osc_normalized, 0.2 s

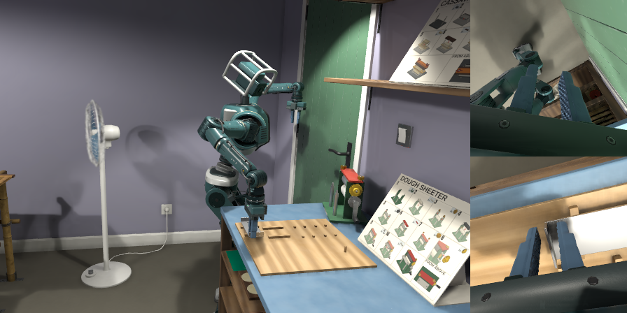R 96 -689 36, -2 -1 -100, -26 97 0, 22. L 329 357 319, 0 0 -100, 86 -52 -1, 27. Base. Camera 88 -1996 630, -5 97 -23, 100 6 4

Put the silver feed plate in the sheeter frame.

[0.001, 0.000, -0.003, 0.000, 0.000, 0.000, 1.00, 0.000, 0.000, 0.000, 0.000, 0.000, 0.000, 0.52, 0.000, 0.000, 0.000]
